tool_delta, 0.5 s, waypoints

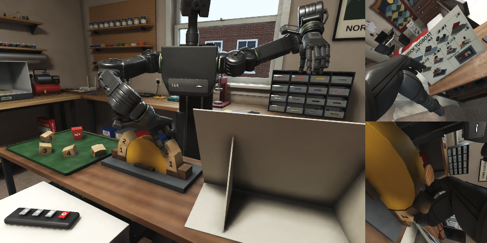R -37 248 600, 48 84 -25, 46 0 89, 40, tips 13 12 104, 20 65 106, 6 65 105, -9 35 48, -18 35 44. L 377 11 649, 0 100 0, 25 0 97, 81, tips 13 10 103, 18 -89 104, 3 -89 105, -11 -90 102, -24 -88 86. Base. Camera 353, 0 27 96, 100 -2 0

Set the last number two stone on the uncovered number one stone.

R499500498500500500502t500499500i500501500m500501500r500500500l500499501 L500500500500500500500 B500500500
